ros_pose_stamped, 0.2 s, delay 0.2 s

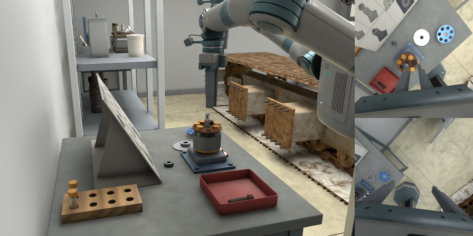R 441 -460 332, 0 0 -100, -64 -77 0, 128. L 534 -4 195, 0 1 -100, -44 -90 -1, 26. Base. Camera 703 1032 470, -5 -95 -30, -100 6 -1
right_pose: {position: {x: 0.4414, y: -0.4599, z: 0.3321}, orientation: {x: -0.940, y: 0.343, z: -0.001, w: 0.002}}
right_gripper: {position: 0.1280}
left_pose: {position: {x: 0.5342, y: -0.0035, z: 0.1946}, orientation: {x: -0.975, y: 0.223, z: 0.002, w: 0.005}}
left_gripper: {position: 0.0258}
base: {forward: 0.0000, left: 0.0000, turn_left: 0.000}

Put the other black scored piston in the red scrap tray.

right_pose: {position: {x: 0.4414, y: -0.4587, z: 0.3326}, orientation: {x: -0.940, y: 0.342, z: -0.001, w: 0.002}}
left_pose: {position: {x: 0.5351, y: -0.0071, z: 0.1915}, orientation: {x: -0.974, y: 0.226, z: -0.001, w: 0.002}}
